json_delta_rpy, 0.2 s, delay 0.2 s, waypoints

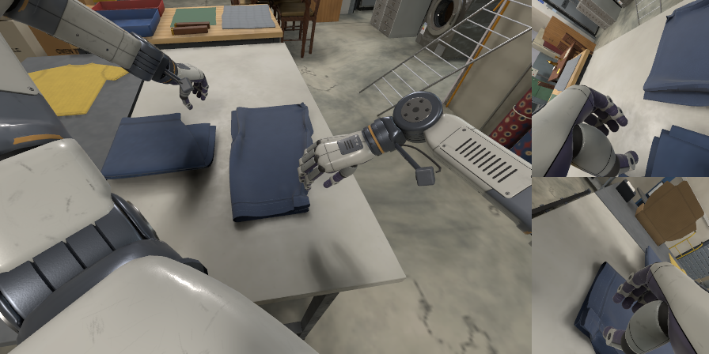R 444 191 107, -5 28 -96, -77 60 21, 32, tips 15 23 124, 21 70 126, 4 71 125, -12 71 122, -28 73 109. L 457 633 131, 13 24 -96, -98 -11 -16, 34, tips 15 -22 125, 21 -71 126, 4 -71 125, -12 -71 122, -28 -72 110. Base. Head 41 49. Camera 109 51 519, 50 44 -75, 66 -75 0

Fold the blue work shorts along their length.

{"right": {"position": {"x": 0.0, "y": 0.4, "z": -0.3}, "rotation": {"roll": 0.5, "pitch": 0.6, "yaw": 0.1}, "grip": 0.34, "thumb": {"thumb_x": 0.0, "thumb_y": -0.2, "thumb_z": 0.0}, "index": {"index_x": 0.0, "index_y": 0.1, "index_z": 0.0}, "middle": {"middle_x": 0.0, "middle_y": 0.6, "middle_z": -0.2}, "ring": {"ring_x": -0.4, "ring_y": 0.3, "ring_z": 0.2}, "little": {"little_x": 0.1, "little_y": 0.1, "little_z": 0.0}}, "left": {"position": {"x": 18.3, "y": -3.9, "z": 1.3}, "rotation": {"roll": 3.0, "pitch": 2.8, "yaw": -4.4}, "grip": 0.21, "thumb": {"thumb_x": 0.5, "thumb_y": -8.1, "thumb_z": -2.0}, "index": {"index_x": 0.0, "index_y": 5.9, "index_z": -1.0}, "middle": {"middle_x": 0.0, "middle_y": 2.9, "middle_z": -0.5}, "ring": {"ring_x": 0.0, "ring_y": 1.2, "ring_z": 0.0}, "little": {"little_x": 0.1, "little_y": 0.5, "little_z": 0.0}}, "base": {"forward": 0.6, "left": -0.4, "turn_left": 0.0}, "head": {"pan": -0.2, "tilt": 0.0}}
